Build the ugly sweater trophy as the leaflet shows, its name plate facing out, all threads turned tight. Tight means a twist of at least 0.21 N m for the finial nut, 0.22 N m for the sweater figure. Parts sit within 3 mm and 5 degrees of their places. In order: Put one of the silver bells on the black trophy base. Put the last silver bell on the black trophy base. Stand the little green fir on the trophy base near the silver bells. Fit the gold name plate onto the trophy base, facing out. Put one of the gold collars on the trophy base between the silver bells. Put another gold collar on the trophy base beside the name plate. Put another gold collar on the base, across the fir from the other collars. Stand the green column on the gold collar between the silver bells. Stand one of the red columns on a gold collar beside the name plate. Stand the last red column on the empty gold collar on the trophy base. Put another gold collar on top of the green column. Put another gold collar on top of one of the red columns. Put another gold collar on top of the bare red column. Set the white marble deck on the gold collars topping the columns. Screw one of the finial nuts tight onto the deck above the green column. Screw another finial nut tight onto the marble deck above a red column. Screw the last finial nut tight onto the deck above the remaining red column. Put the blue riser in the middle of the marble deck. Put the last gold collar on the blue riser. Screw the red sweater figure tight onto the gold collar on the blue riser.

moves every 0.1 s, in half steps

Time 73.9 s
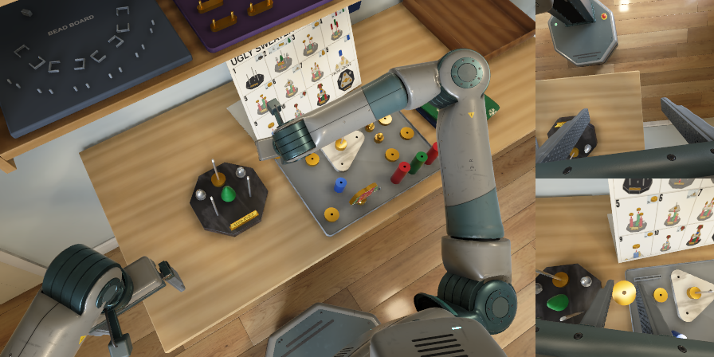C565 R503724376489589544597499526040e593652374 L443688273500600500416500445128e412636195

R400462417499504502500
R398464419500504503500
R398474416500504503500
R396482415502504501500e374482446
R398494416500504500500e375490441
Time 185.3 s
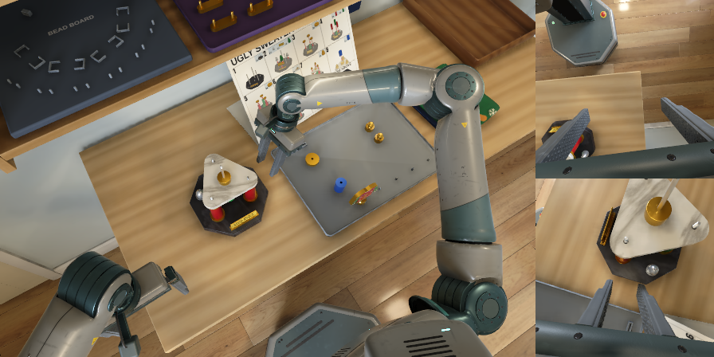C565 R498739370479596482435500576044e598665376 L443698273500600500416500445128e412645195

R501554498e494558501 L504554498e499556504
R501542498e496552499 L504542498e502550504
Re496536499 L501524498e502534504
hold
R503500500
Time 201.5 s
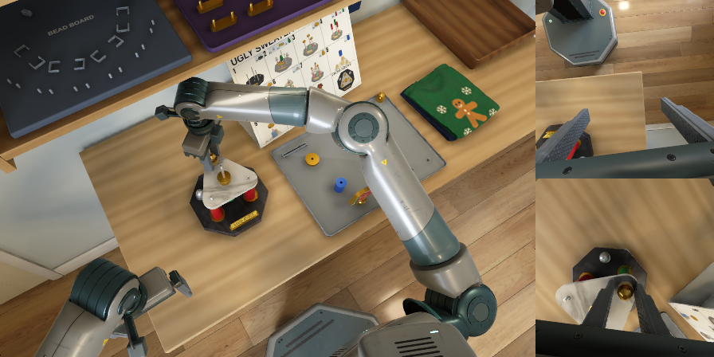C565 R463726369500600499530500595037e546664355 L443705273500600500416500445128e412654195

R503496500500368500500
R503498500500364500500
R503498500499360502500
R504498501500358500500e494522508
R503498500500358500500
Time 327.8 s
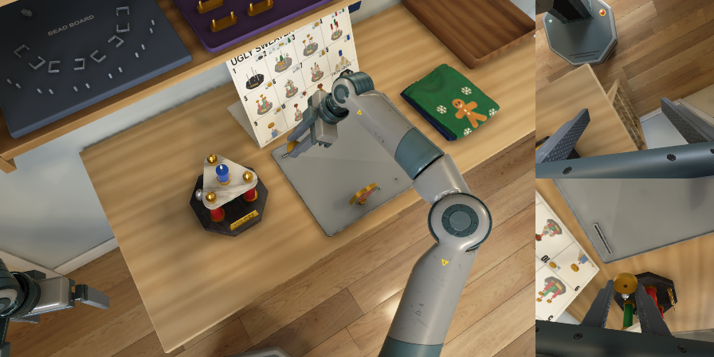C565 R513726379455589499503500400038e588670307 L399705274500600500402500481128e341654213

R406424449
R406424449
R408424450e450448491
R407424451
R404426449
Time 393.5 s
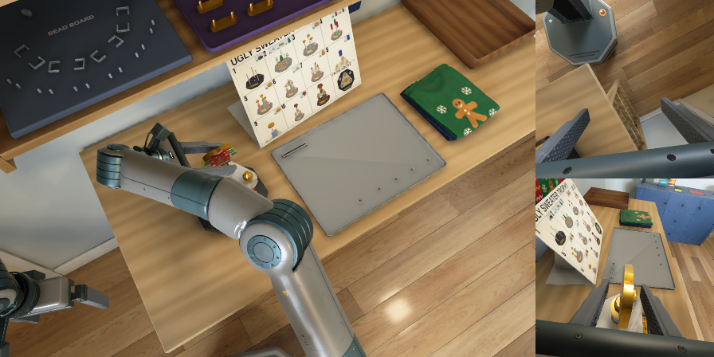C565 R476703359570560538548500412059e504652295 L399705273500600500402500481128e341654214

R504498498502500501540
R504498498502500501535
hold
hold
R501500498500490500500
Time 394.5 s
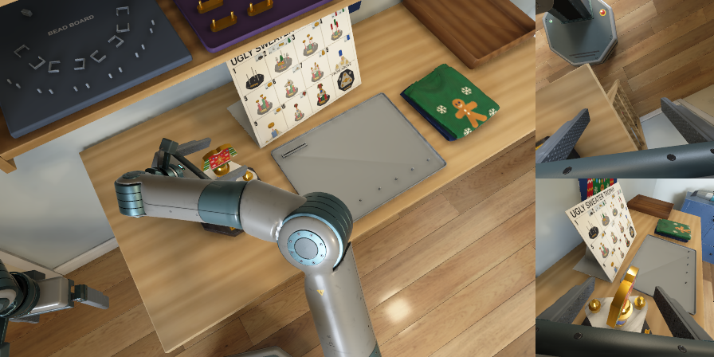C565 R474702361548559565581500441106e519643294 L399705273500600500402500481128e341654214

R487498505499404502500
R484500501499404502500
R486498500499404502500e667504513
R485498497499402502500e669522514
R483498496500402500500e671542515
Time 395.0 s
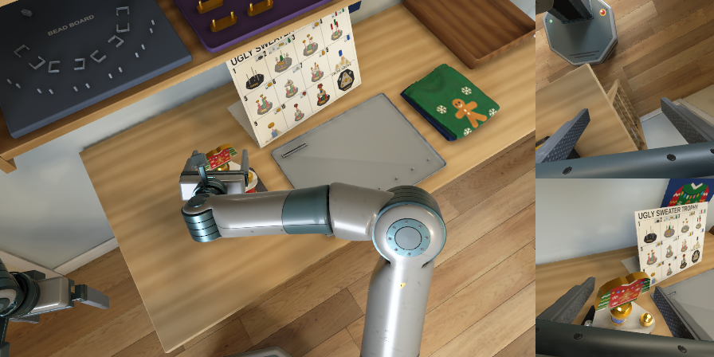C565 R471703362493560580600500508106e553639296 L399705273500600500402500481128e341654214

R485498494500404500500e668560516
R486500492500406500500e652572514
R489500492499412502500e629568508
R491498491499418502500e604560502
R494496491499426502500e579558507
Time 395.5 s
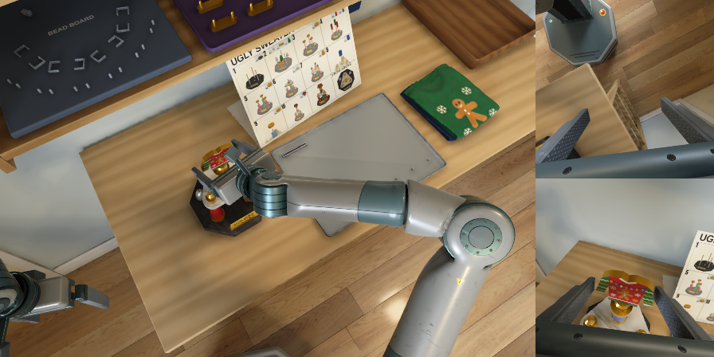C565 R468703360446561559573500568106e584652297 L399705274500600500402500481128e341654213

R494494491499432502500e562574519
R494496491500436503500e549606542
R494498491500434503500e536636557
R497498490502432501500e515652565
R500498490502432501500e493644561
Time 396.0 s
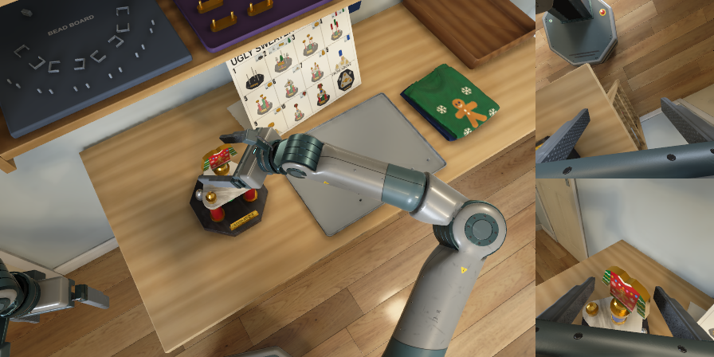C565 R466703358425561526533500594106e594673305 L399705274500600500402500481128e341654213

R499498487502438501500e477610550
R499498487500450503500
hold
R500498493502486501500
hold
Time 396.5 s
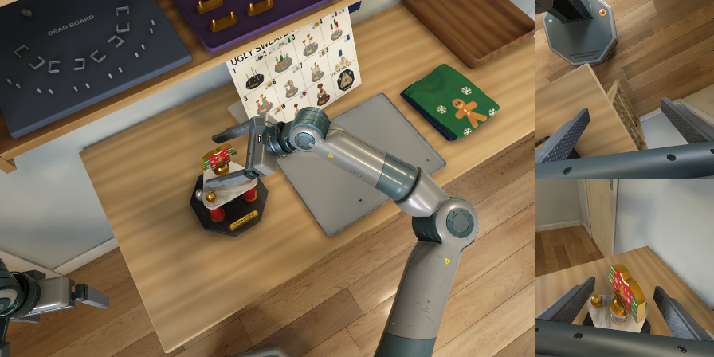C565 R466702357420560505507500600106e590688312 L399705274500600500402500481128e341654213

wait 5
R500498497
hold
hold
hold
R501498498500500500460
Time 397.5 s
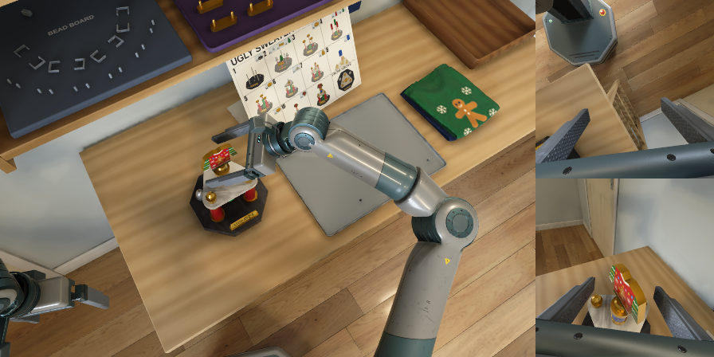C565 R466703357420560505506500600106e590688312 L399705274500600500402500481128e341654213

R501498498500500500460
R501498498500500500460
R501498498500500500460
R500498497500500500462
hold
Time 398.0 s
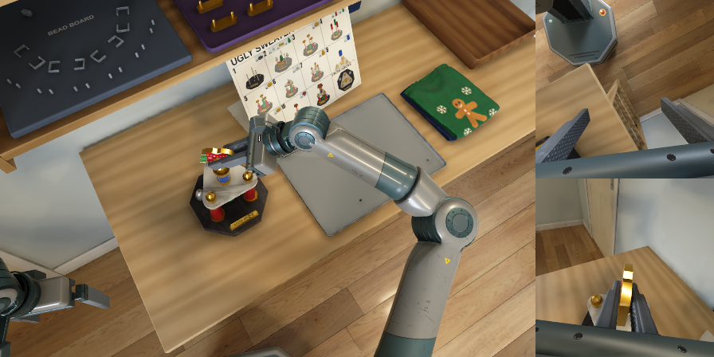C565 R466703357420560505506500600016e590688312 L399705274500600500402500481128e341654214

hold
R502498501500510500500
R503498502500522500500
R504498505500540500500
R505496506500556500500
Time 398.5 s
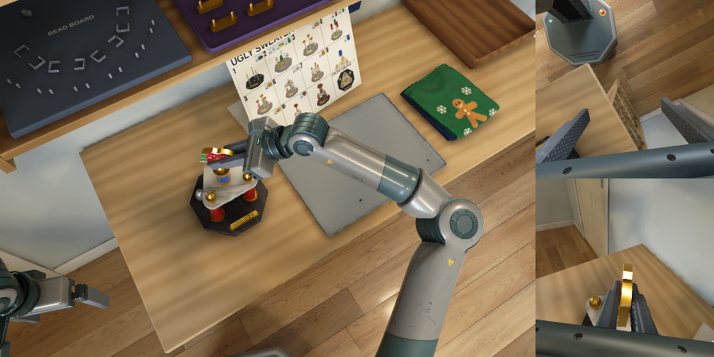C565 R466703358421560514517500598016e592685310 L399705274500600500402500481128e341654213

R504496508500566500500
R506496509500570500500
R506498509500570500500
R509498509500572500500
R509498509500572500500
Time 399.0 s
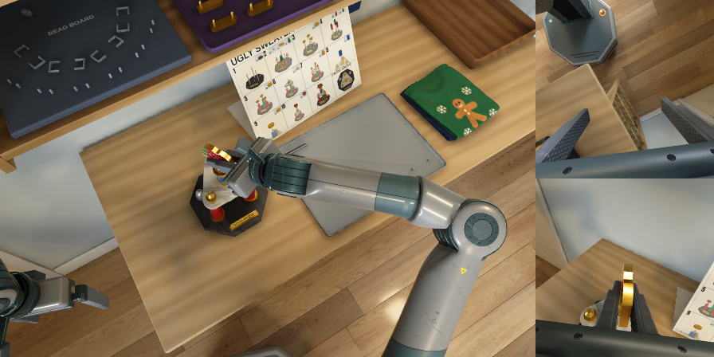C565 R467703360438561550562500578016e591669304 L399705273500600500402500481128e341654214

R510496507500574503500
R511496508502574501500e411438501
R513496506502574501500e397438501
R514496505500574500500e386440498
R513496502500574500500e379448498
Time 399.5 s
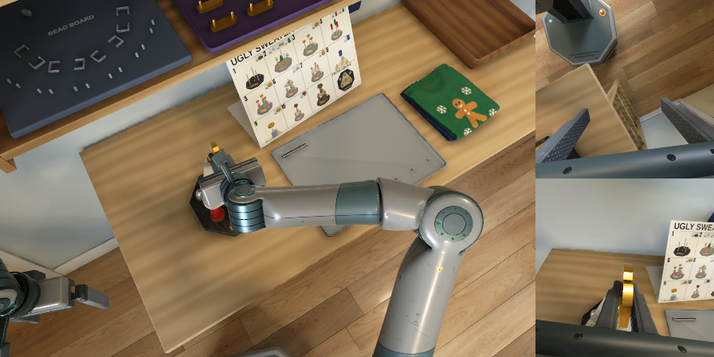C565 R469703361472560575594500535016e573655304 L399705273500600500402500481128e341654214

R514498500500574500500e373458496
R516498499500574500500e369466495
R514498498500574500500e370476494
R515498496500574500500e370486494
R515498493500572500500e373496493
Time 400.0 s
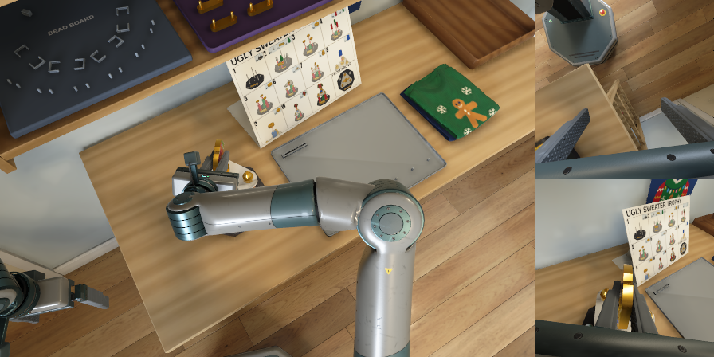C565 R472703362514560579598500482016e546648303 L399705273500600500402500481128e341654214

R515500493500572500500e370490479
R514500490500572500500e364480460
R512498489500574500500e365488459
R511498488500574500500e367502460
R511498488500572500500e375524473
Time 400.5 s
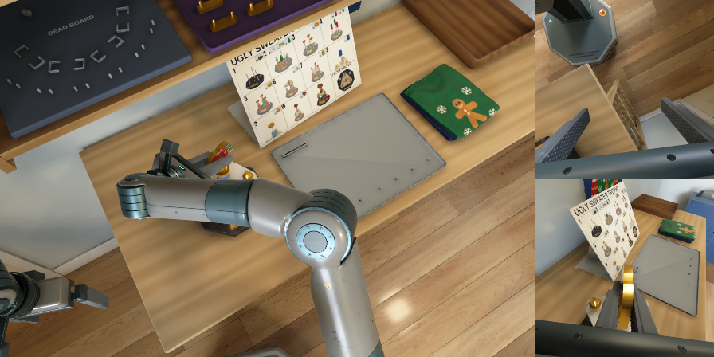C565 R474703360553560560575500434016e519645296 L399705273500600500402500481128e341654214

R508498489500564500500
R507498490500550500500
R505498493500532500500
hold
R502498497503506500500
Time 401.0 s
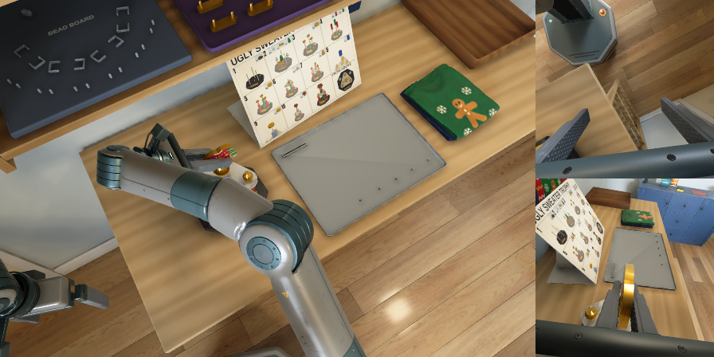C565 R475703359570560538548499412016e504652294 L399705274500600500402500481128e341654214

hold
hold
R504500498500500500500
hold
hold
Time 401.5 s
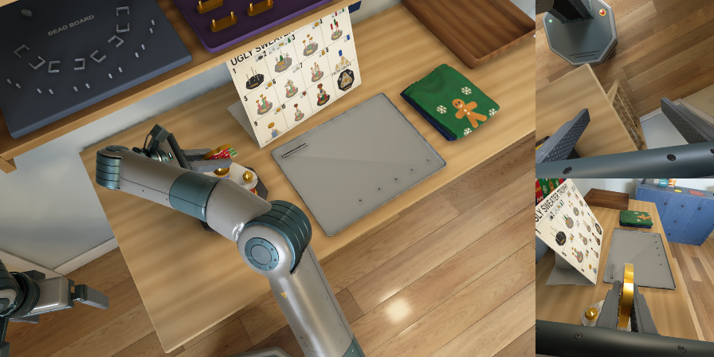C565 R475703359571560538547500412016e503652294 L399705273500600500402500481128e341654214

R506498499
R506498499
hold
R506498499
R504498498
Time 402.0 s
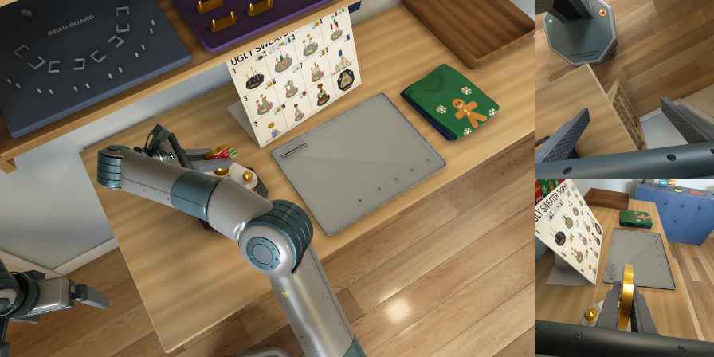C565 R476703359571560538548500412016e504652294 L399705273500600500402500481128e341654214

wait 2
R502498497500500500540
R502498497500500500540
R504498498500500500540
R503498500500500500540
R503498500500500500540
R501498498500500500540
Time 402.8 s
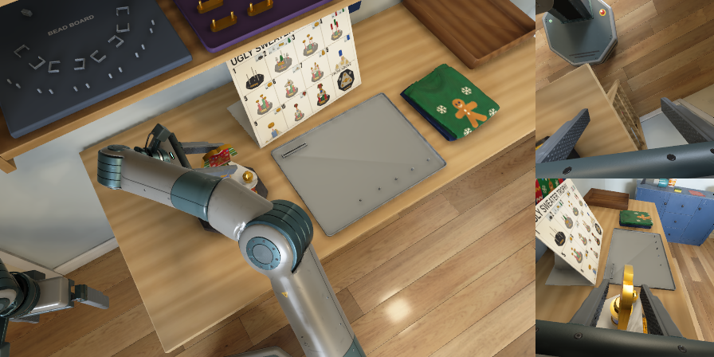C565 R476703359571560538548500412071e504652294 L399705273500600500402500481128e341654214

R502498497500500500540
R502498497500500500529
R504498498
hold
R503498500502496501500
R502498501502482501500
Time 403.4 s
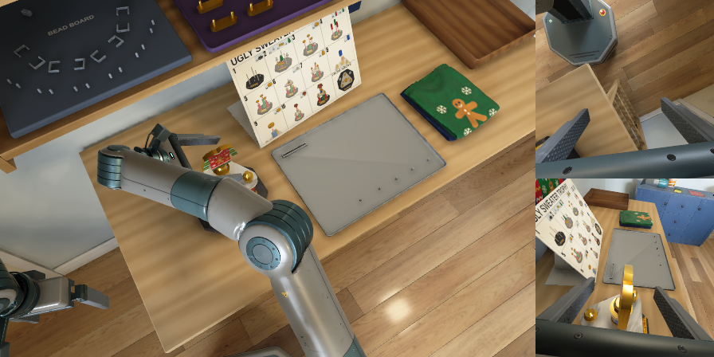C565 R476703359570560538548500412106e504651294 L399705273500600500402500481128e341654214

R499498504500462500500
R495498507499436502500
R494498508499418502500
R491498506499408502500
R488498506499404502500
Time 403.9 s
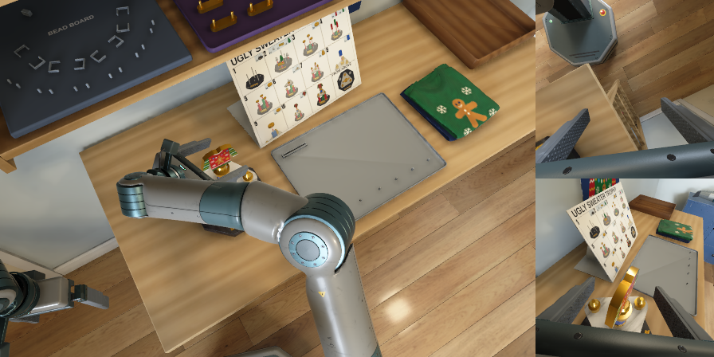C565 R475703361547560566582500442106e523641293 L399705273500600500402500481128e341654214

R485498504499404502500
R484498501499404502500e661494511
R484500498500404500500e667514513
R485498494500404500500e671534515
R486498492500404500500e671554518
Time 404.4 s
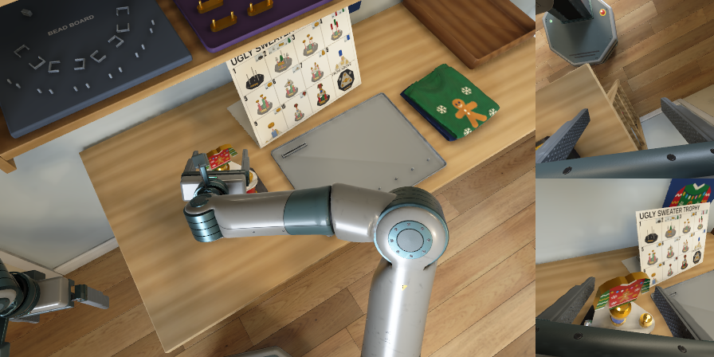C565 R471703362492560580600500510106e557640295 L399706273500600500402500481128e341654214

R487498494499406502500e662566517
R490498493499410502500e641570512
R491500491499416502500e613560504
R491498491499424502500e588556503
R493496493499430502500
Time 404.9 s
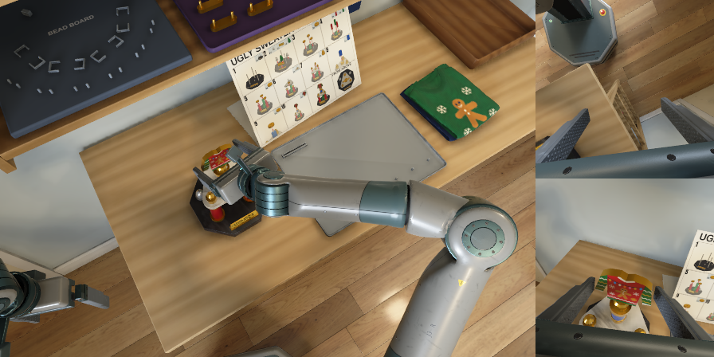C565 R468703360446561558573500568106e586652296 L399705274500600500402500481128e341654213

R493494493502436501500e556590532
R496496492502436501500e545624551
R497498490502434501500e527646563
R498498489500432503500e504654567
R499498487500434503500e487632557
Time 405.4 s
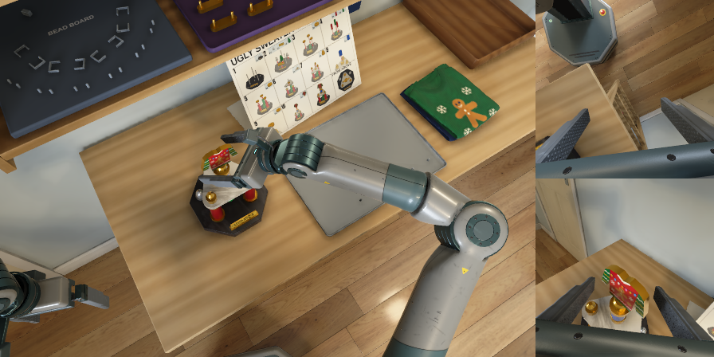C565 R467703358425561527534500594106e594676306 L399705274500600500402500481128e341654213

R500498486500442503500
R501498488502458501500
R500496490502478501500
R499498494
hold
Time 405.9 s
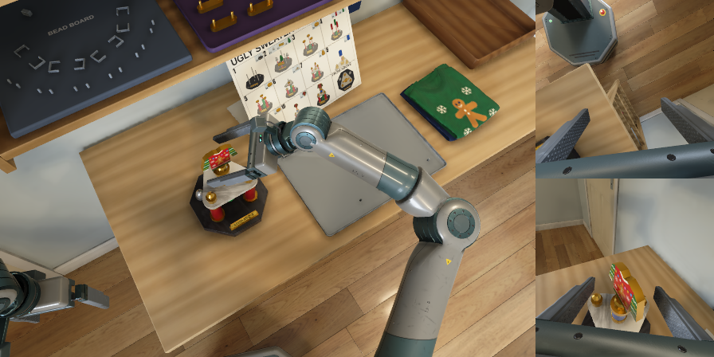C565 R467703357420560505506500600106e590688312 L399705274500600500402500481128e341654213

hold
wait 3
R500498497
R497498498
hold
hold
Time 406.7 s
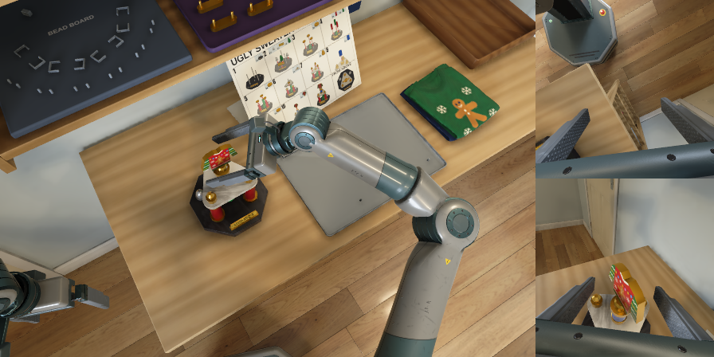C565 R466703357420560505506500600106e590688312 L399705273500600500402500481128e341654213

hold
R502498497500500500460
R502498497500500500460
R502498497500500500460
R501496498500500500460
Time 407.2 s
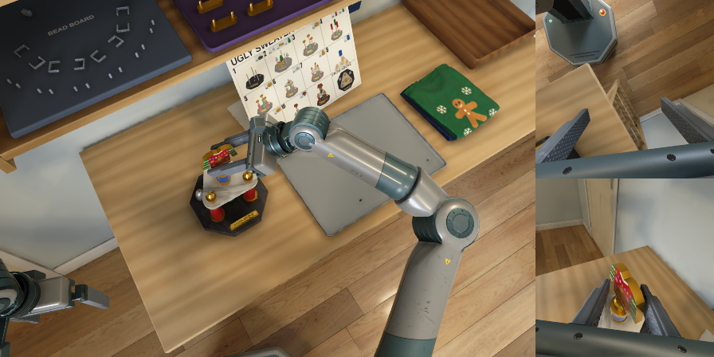C565 R466703357420560505507500600051e590688312 L399705274500600500402500481128e341654213

R500498497500500500465
R500498497
hold
R503498500500508500500
R503498502500520500500
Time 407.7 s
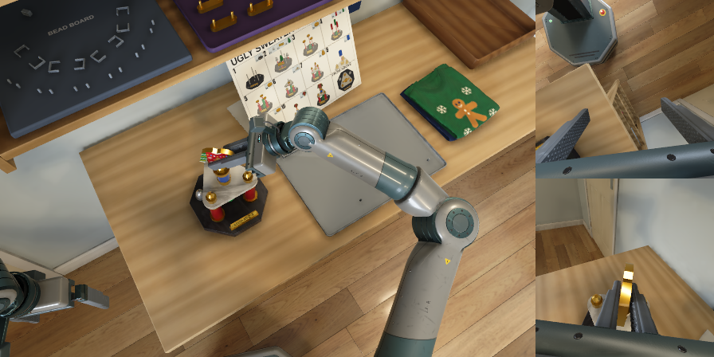C565 R466703357420560506507500600016e590688312 L399705274500600500402500481128e341654213

R502496504500538500500
R503498507500556500500
R504498508502566501500
R506498509502568501500
R506498509500570500500
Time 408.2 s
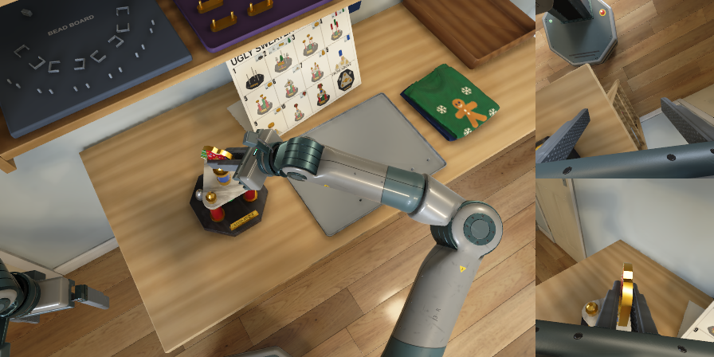C565 R467703359428560535544500590016e594675306 L399705273500600500402500481128e341654213

R509498509500572500500
R509496509500572500500
R511496508502574501500e427432495
R511494508500574503500e412436499
R513496506500574503500e397438501
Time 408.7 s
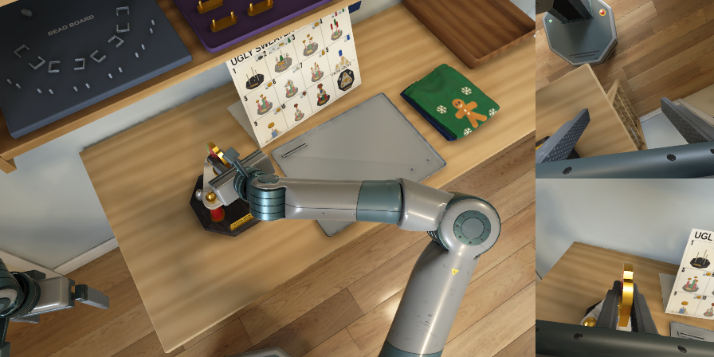C565 R468703361456560567583500555016e582659303 L399705273500600500402500481128e341654214

R514496505500574500500e387444501
R515496503500574500500e378448500
R514498500500574500500e373456496
R516498499500572500500e371466495
R517498497500572500500e370476494
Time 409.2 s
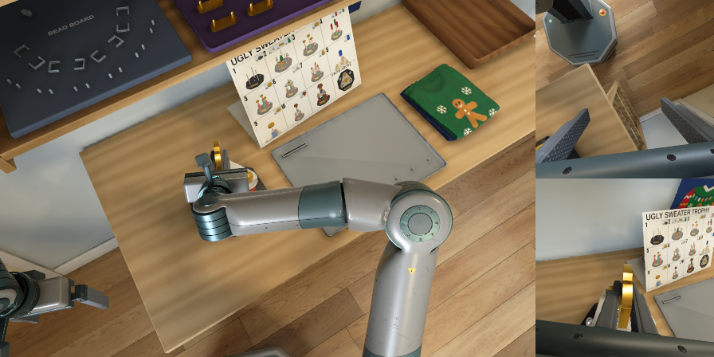C565 R471703362496560580600500504016e557649303 L399706273500600500402500481128e341654214

R517498497500572500500e371486492
R516498494500572500500
R515498493500572500500e373502489
R514500490501572498500e369492474
R514498490501572498500e365486459
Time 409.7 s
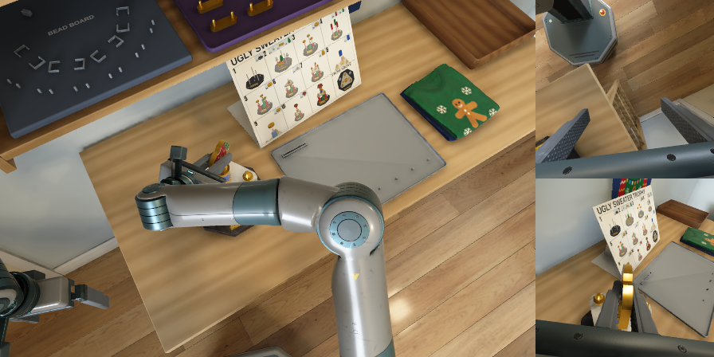C565 R474703361538561570588500452016e531646300 L399705274500600500402500481128e341654214

R512496489503572500500e371504465
R511496488502572501500e382532483
R510496490502564501500
R507498490500552500500
R506500492500534500500
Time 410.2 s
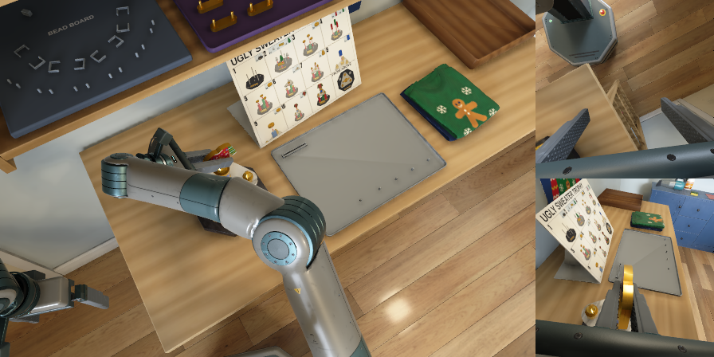C565 R475703359567560543554500416016e508651296 L399705274500600500402500481128e341654214

R503500495500518500500
hold
R504498498
hold
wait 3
R504496498
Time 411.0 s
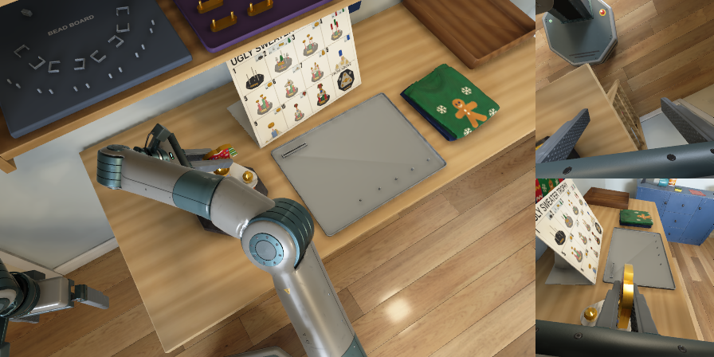C565 R476703359570560538548500412016e505653296 L399705273500600500402500481128e341654214

hold
hold
R504498498
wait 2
R503498500502500501540
R503498500502500501540
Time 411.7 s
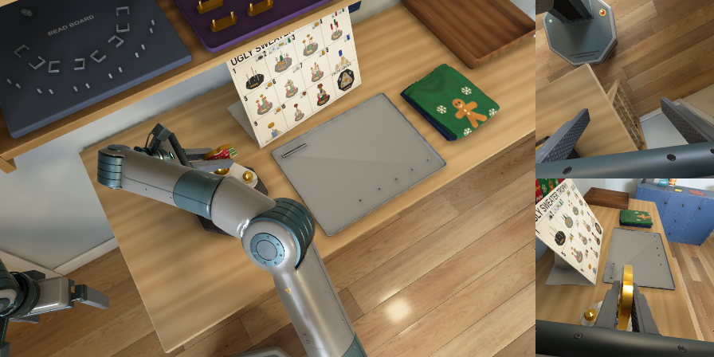C565 R476703359570560538548500412018e505653296 L399705273500600500402500481128e341654214

R503498500500500500540
R504498498500500500540
R502500497500500500540
R502498497500500500518
hold
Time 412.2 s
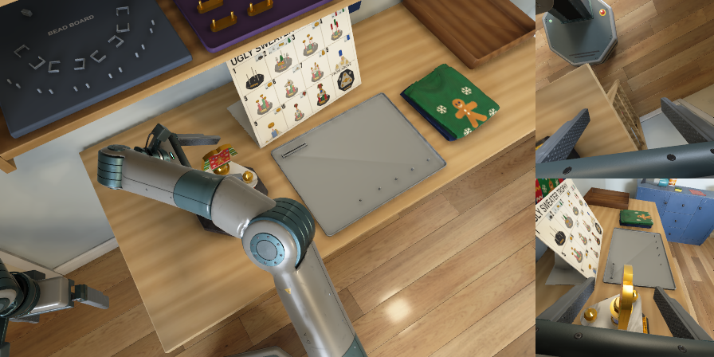C565 R476703359570560538548500412106e505653296 L399705273500600500402500481128e341654214

hold
R503498500500498500500
R502500501500484500500
R499498504500464500500
R497498508502438501500
R494498508502420501500
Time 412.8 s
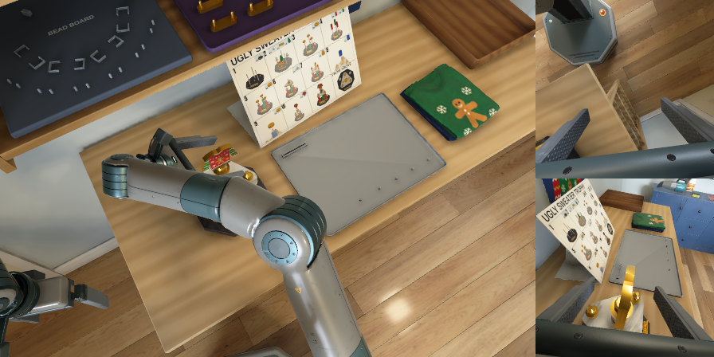C565 R475703360563560550562500422106e512648295 L399706274500600500402500481128e341654214

R491498506499408502500
R488498504499404502500
R485498504499404502500
R484500501499404502500e658496511
R484500498500404500500e664514513
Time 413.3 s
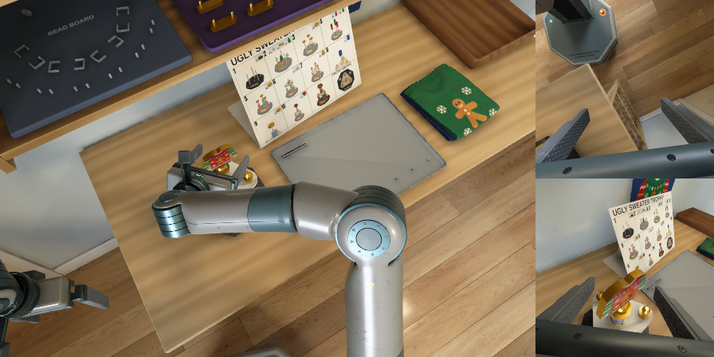C565 R473703362516560579598500480106e543640296 L399705273500600500402500481128e341654214

R483498496500404500500e669532514
R485498494500404500500e669554517
R487498494499404502500e662568514
R489498492499408502500e644574511
R491500491499414502500e616562501
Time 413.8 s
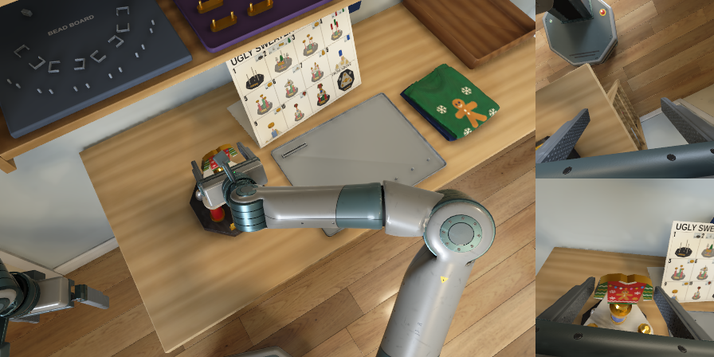C565 R469703361462560570587500548106e578650298 L399705274500600500402500481128e341654213

R493498490499422502500e589558502
R494496491499428502500
R493494493500432503500e552592530
R493496493502434501500e539624549
R495498489502432501500e521646561
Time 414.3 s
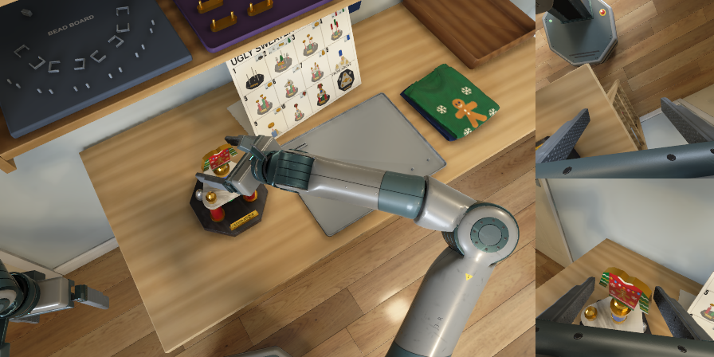C565 R467703359431561540550500586106e593666302 L399705273500600500402500481128e341654213

R498498489502432501500e497648564
R499498487500436503500e482622553
R500498486500444503500
R501498488500462503500
R499498492502480501500
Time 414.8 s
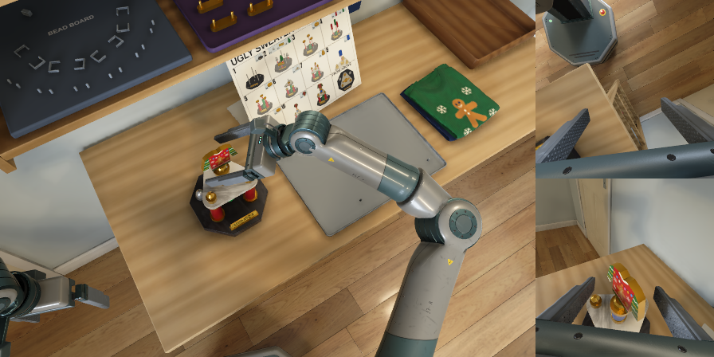C565 R467703357420560507510501600106e591688312 L399705274500600500402500481128e341654213

hold
hold
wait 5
R501498498
hold
hold
